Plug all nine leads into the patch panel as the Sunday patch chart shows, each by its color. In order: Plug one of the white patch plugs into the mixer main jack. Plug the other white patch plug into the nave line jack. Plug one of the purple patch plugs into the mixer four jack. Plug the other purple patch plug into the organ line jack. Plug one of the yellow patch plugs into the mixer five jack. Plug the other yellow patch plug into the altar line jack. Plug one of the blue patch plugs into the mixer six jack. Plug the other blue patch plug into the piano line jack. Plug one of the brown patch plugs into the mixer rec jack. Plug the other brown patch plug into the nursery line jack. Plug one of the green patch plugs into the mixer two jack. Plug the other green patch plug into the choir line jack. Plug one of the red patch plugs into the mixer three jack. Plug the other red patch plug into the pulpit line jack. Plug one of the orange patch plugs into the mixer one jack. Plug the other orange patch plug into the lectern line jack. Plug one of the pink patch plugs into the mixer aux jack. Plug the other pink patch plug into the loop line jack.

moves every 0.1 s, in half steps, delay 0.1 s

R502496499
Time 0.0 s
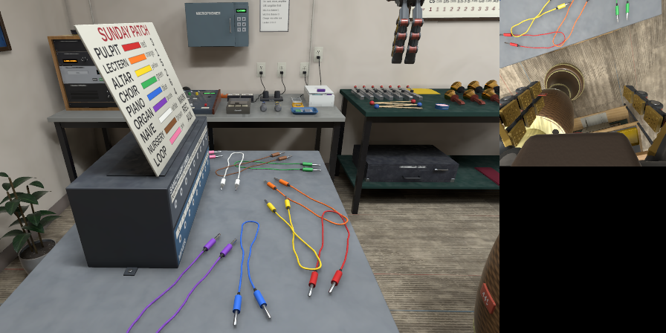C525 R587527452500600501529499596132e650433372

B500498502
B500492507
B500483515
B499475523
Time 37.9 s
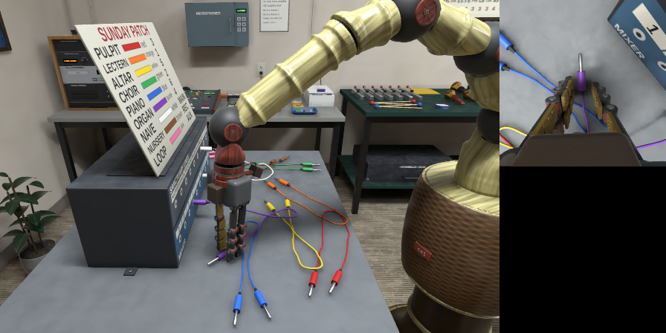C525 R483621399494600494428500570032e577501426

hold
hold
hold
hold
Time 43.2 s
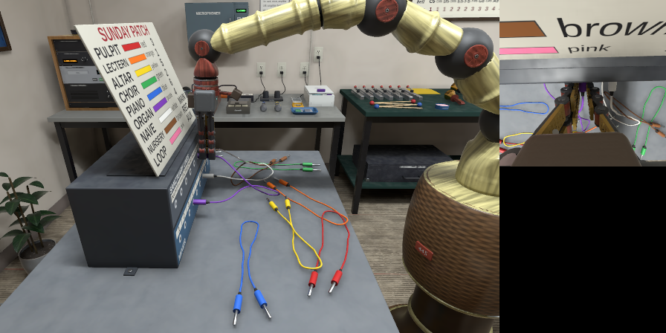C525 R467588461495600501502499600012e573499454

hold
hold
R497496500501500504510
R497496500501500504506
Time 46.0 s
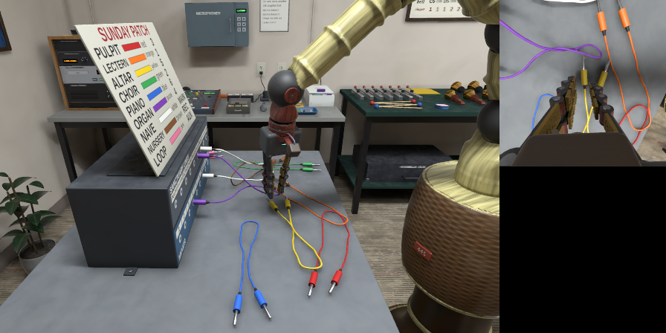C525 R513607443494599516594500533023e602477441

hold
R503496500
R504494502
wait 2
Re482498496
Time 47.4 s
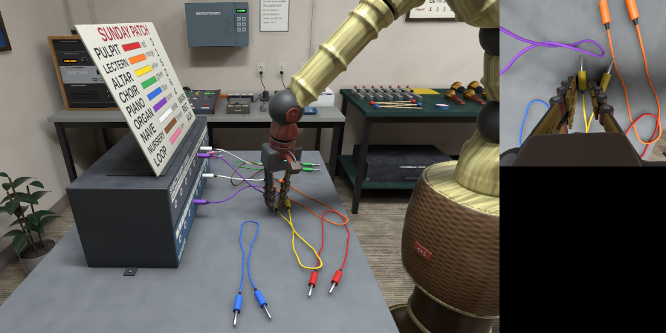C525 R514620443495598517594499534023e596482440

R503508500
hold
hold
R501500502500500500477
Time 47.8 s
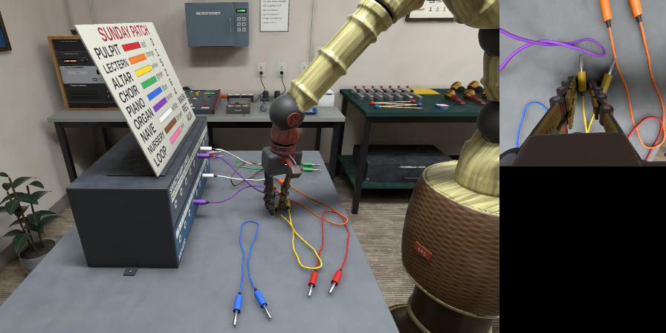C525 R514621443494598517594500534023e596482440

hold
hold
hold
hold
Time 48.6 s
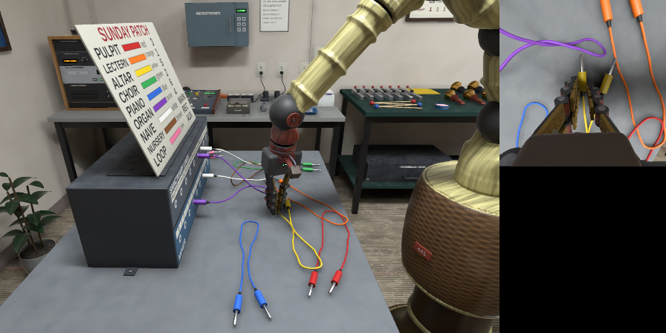C525 R514621443494598517594500534012e596482440

hold
R507480489
R511458479500496500500
R506426482500482500500
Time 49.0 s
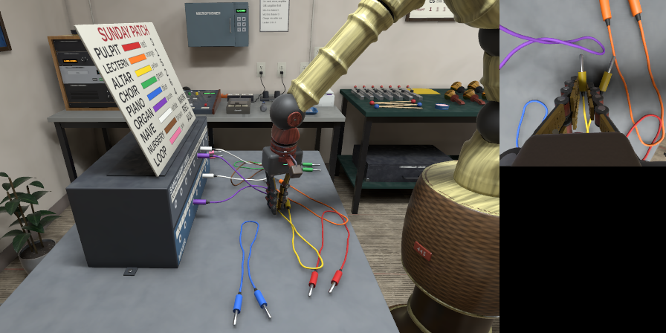C525 R515618441494598517594500535012e598480439

R501406494499464498500
R487396503497446500500
R470398511499432498500
R448412515499426498500
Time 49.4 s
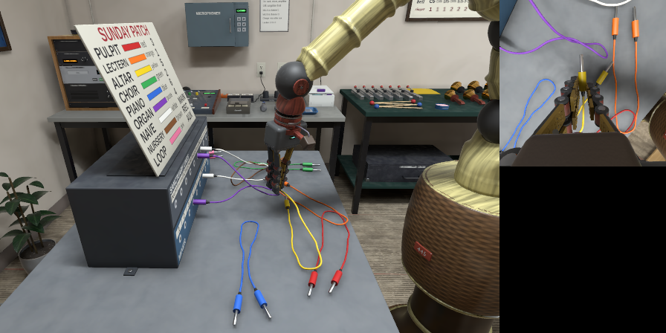C525 R513598441488598514575500566012e608472442

R428428518500426500500
R412446524500428500500
R404458527500432500500
R404480527498438501500
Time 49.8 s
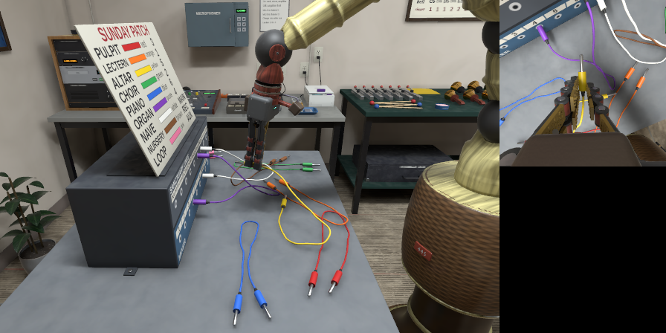C525 R495586445485599506532499595012e601474445

R412506524500444503500
R440542517500464503500
R469568506500484503500
R487580500
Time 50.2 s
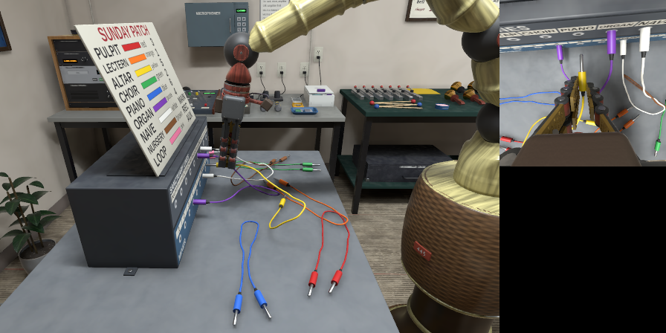C525 R481593448484599501505500600012e589483448

R492578499
R490572500
R490558500501500502500
R494532499
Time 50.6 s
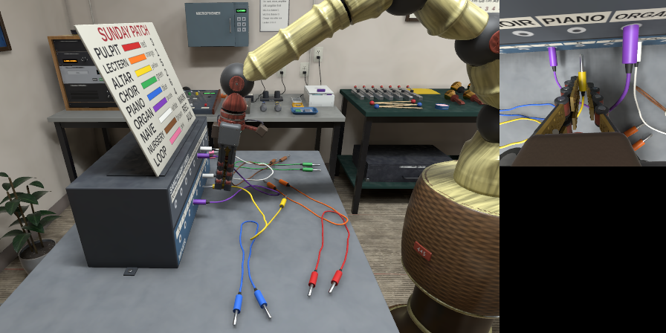C525 R478609448483599501504500600012e582491448

hold
hold
hold
hold
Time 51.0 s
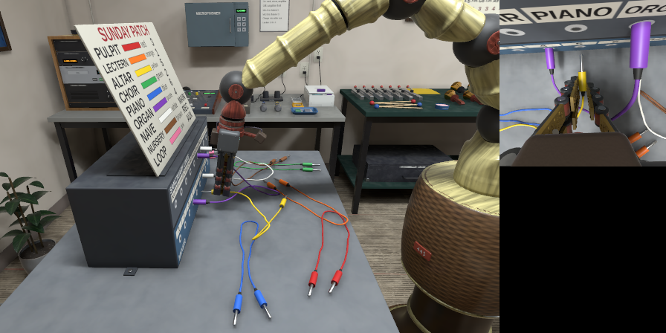C525 R478610448483599501504499600012e582491448

hold
hold
R502496499
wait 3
R496498498500498503500
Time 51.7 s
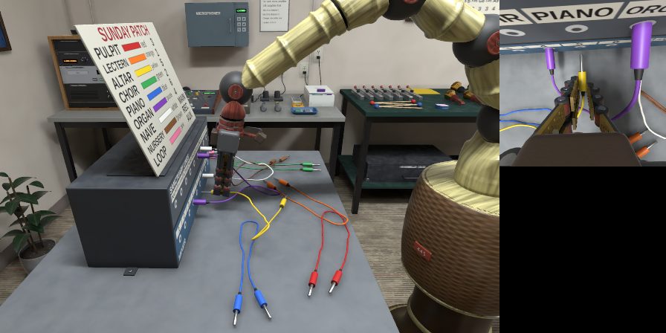C525 R477610448483599501504499600012e582491448

R489498499
R487496500
R486496501
R483496501
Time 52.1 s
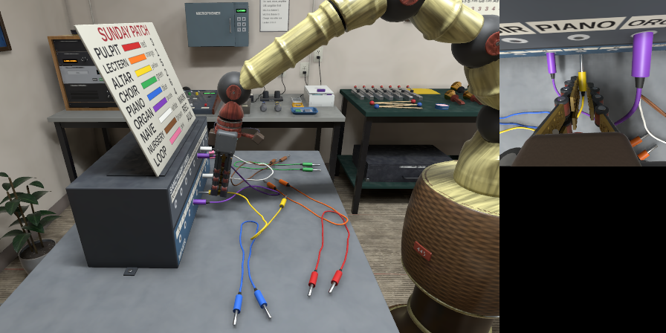C525 R475610448482598501504500600012e580493448

R477498500
R473496501
R467496500
R464494500
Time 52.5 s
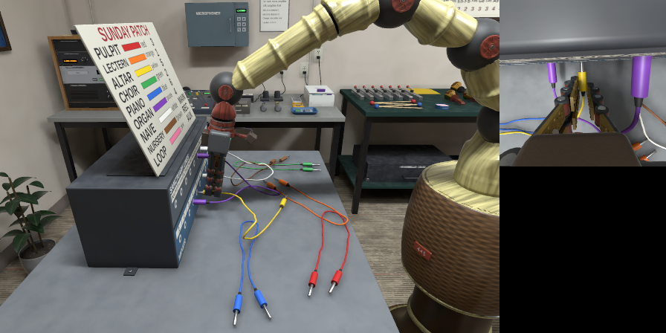C525 R470610448483599501504500600013e576497448

R460494501
R460496501
R473496501
R482496499
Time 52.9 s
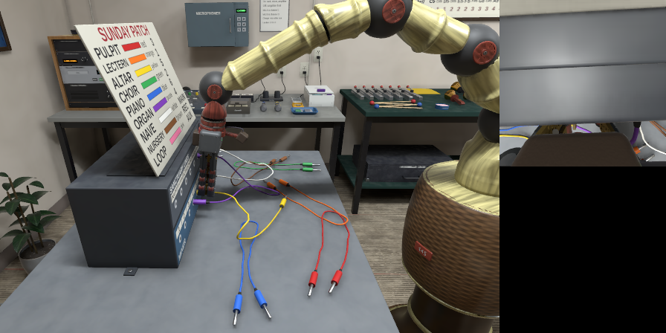C525 R466610448486599501504499600013e572502448

R490494500
R497494500
R500494500
R502494499
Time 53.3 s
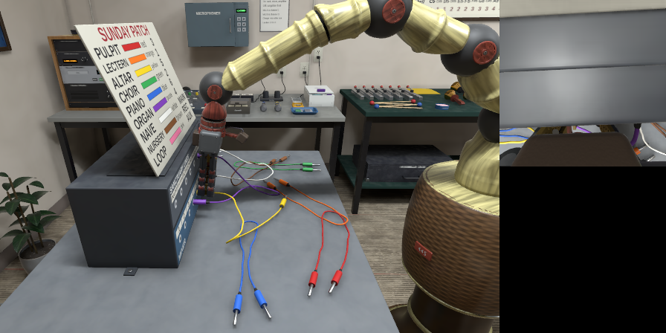C525 R466610448484599501504499600012e574500448

hold
hold
R500494500500498503510
R500494500500498503506
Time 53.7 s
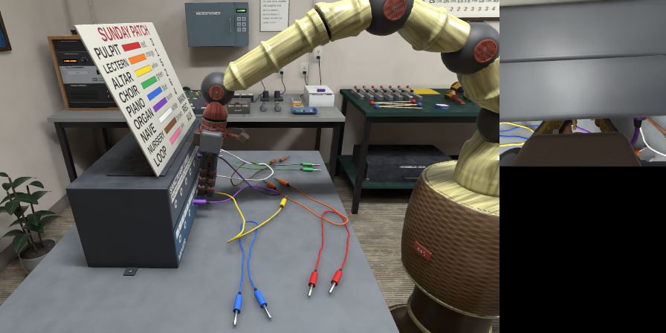C525 R466611448483599501504500600012e574499448

hold
R502494499
hold
hold
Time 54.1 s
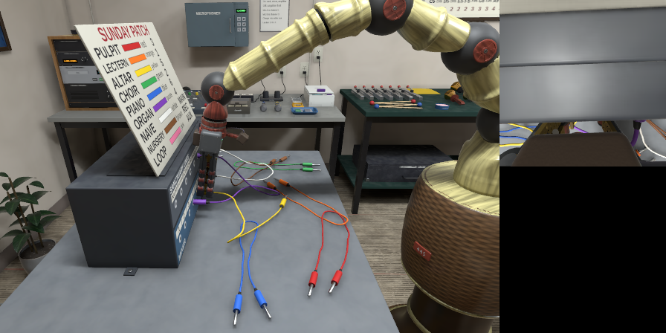C525 R466610448482598501503500600019e575499448

R509486498
R516472498
R532462498
R553464496
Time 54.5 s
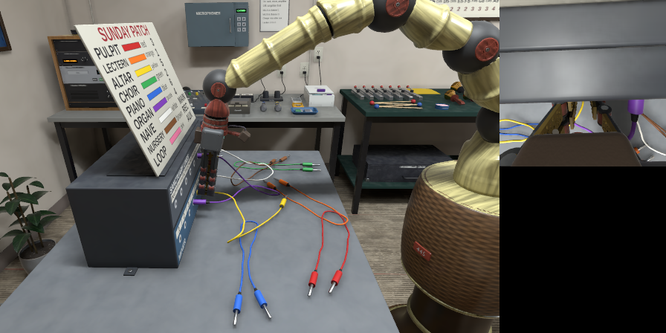C525 R468607448482598501503500600019e578494448

R570470496
R578474495502502499500
R570462496502512499504
R559444494500530497500
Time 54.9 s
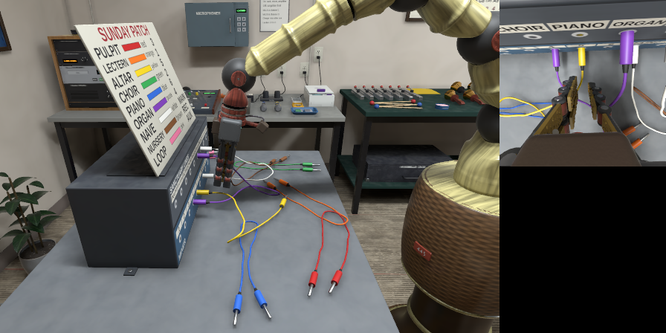C525 R482601448482598502504499600019e590483447

R539422495499546496500
R520414497498560494500
R510420497498568494500
R512436499499572496500
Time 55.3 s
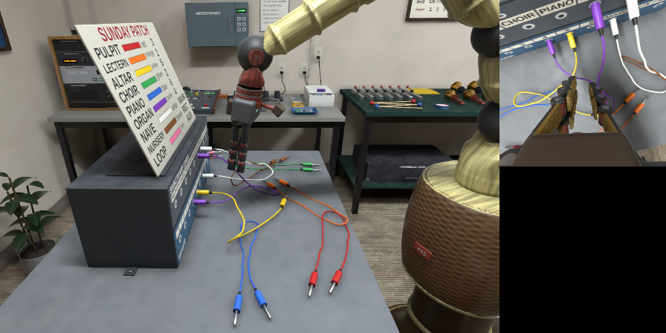C525 R489586447485599506539500592023e597477446

R522458498499572496500
R533482500498570497500
R546516500498570497500
R557548498498570497500
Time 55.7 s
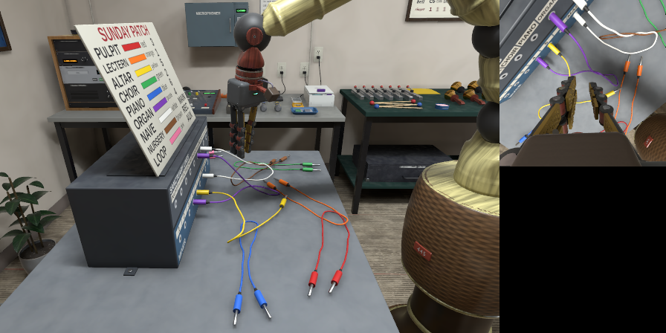C525 R494580447491599511580500560023e600475445

R564566498498570497500
R566570499496570498500
R567570501497570500500
R567570501497570500500
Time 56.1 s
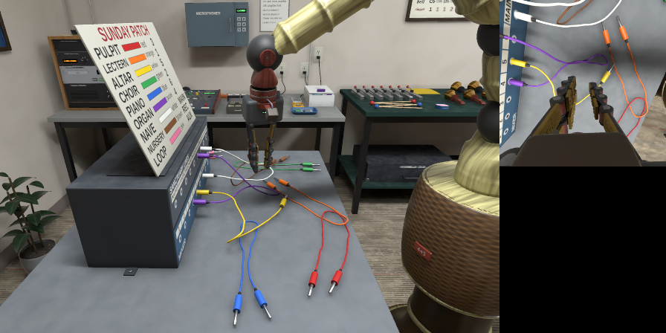C525 R507594447498599511599500513023e601476445

R560562499497564500500
R548550500497550500500
R531530501498532501500
R514510499498514501500
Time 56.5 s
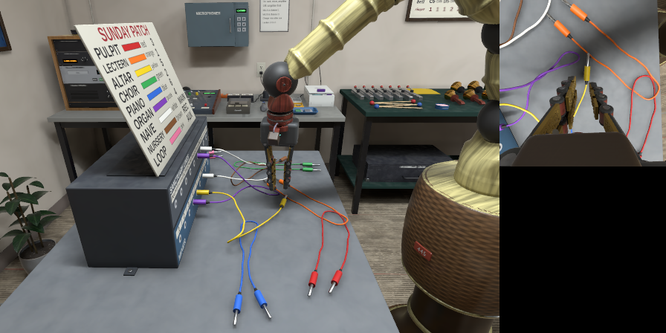C525 R518607447502600509596500472023e602476445

hold
hold
R501496502
hold
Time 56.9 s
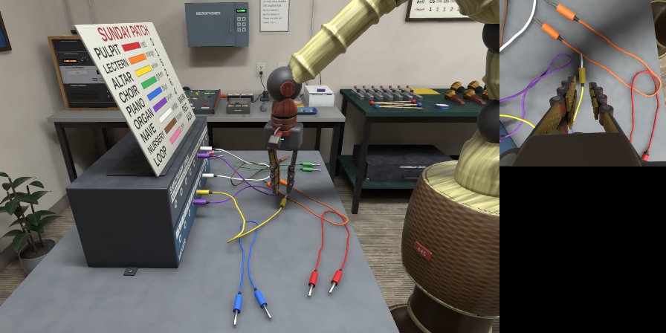C525 R519608447503600508595500469023e602476445

hold
R501496502
R502496503
hold
R503496500
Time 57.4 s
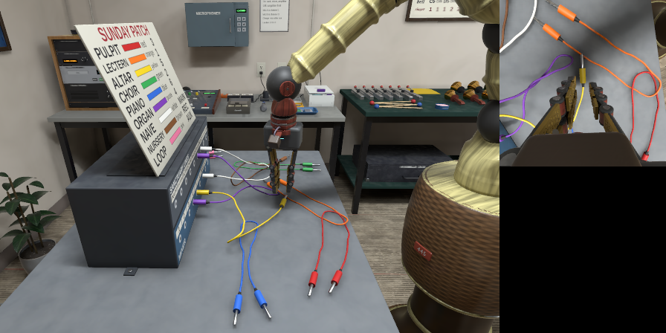C525 R519608447503600508595500469023e602476445

hold
R502500499
R502516499
R503536498502500499500
R503546498
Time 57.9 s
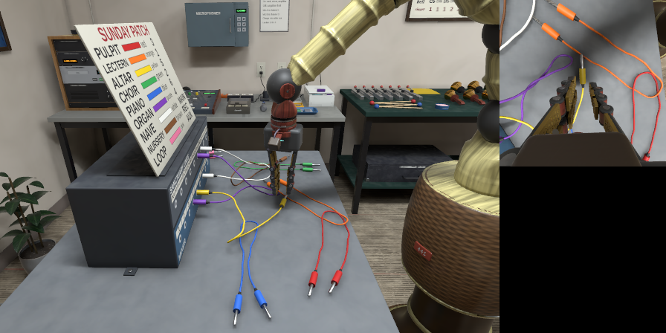C525 R519612447503600509595500469023e600478445

R502544499
R503538500
R503528500
R503514500
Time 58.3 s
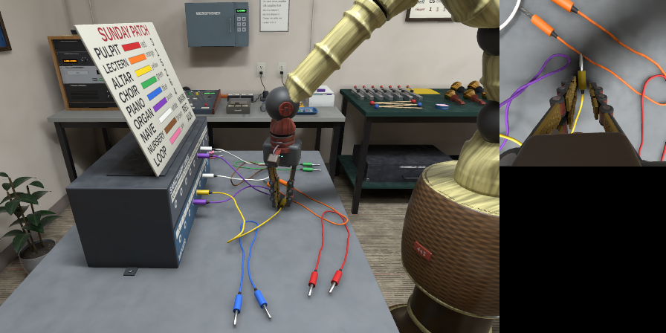C525 R519620447503600509595500469023e596482445

hold
hold
R503496500500502500477
hold
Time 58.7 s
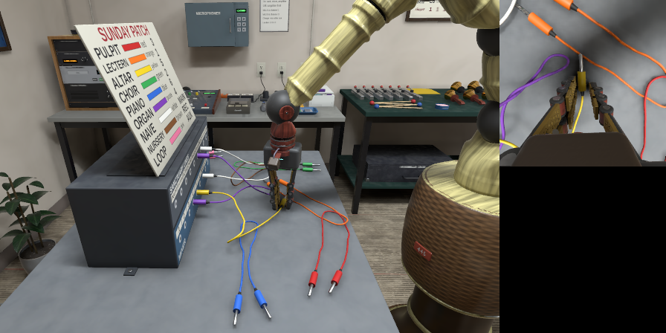C525 R519621447503600509595500468023e596482445

R502498499
hold
hold
hold
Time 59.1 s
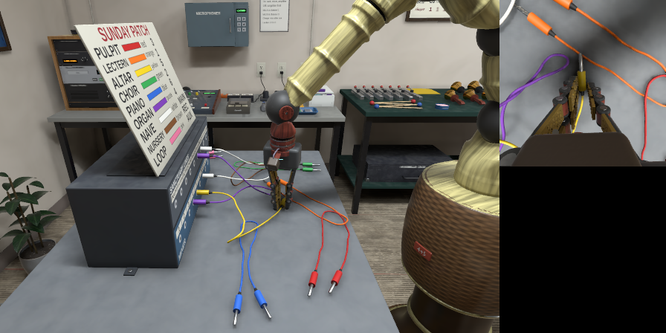C525 R519621447503600509595500468013e595482445

hold
hold
hold
hold
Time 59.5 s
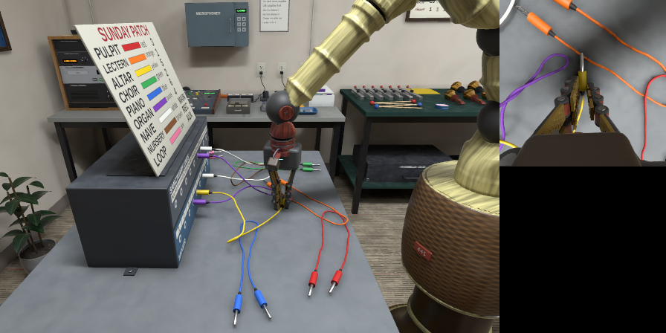C525 R519621447503600509595500468012e595482445

hold
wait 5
R502472499500496500500
R502444499500490500500
R502424499498470501500
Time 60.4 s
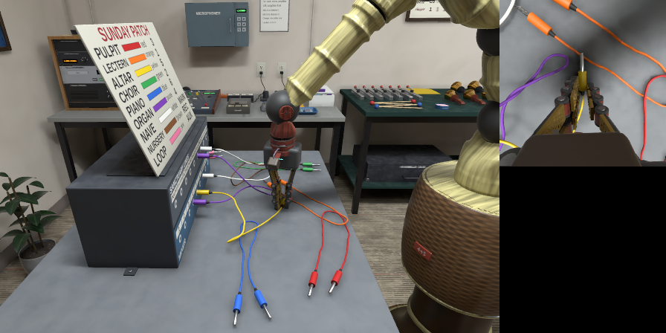C525 R519618447503600509595500470012e598480445

R500422497500448500500
R495426494500434500500
R486432488500432500500
R478444482499432498500
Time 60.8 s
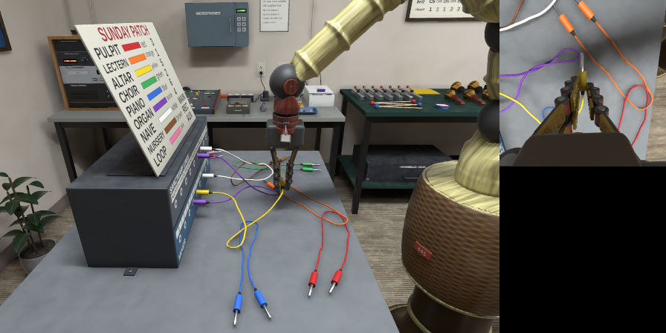C525 R518603446499600509600500508012e606473444

R470452475499430498500
R460462468500430500500
R454468460500430500500
R448472457500430500500
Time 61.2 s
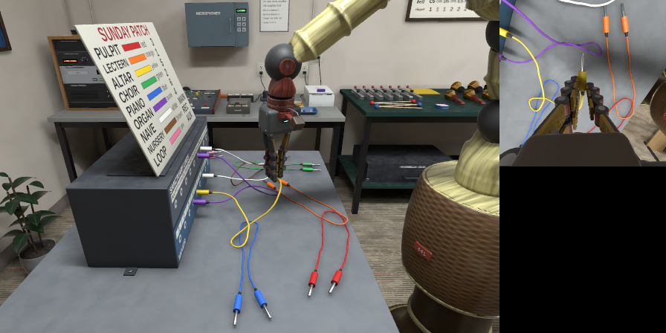C525 R511594440495600508583499556012e605473442

R445474456498430501500
R445474456498432501500
R447474458498432501500
R444476458498432501500
